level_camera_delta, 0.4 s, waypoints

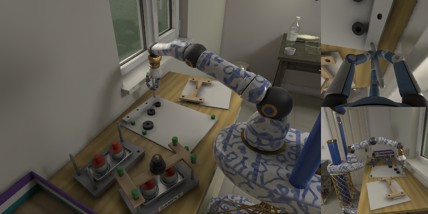R -71 638 1109, -9 99 12, -62 -15 77, 7, tips 0 -9 146, 11 6 146, -12 7 146. Base. Camera 744, -3 58 82, 100 5 0

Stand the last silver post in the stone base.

R497464469500492500493t500507496i490494494m511494494 B500500500
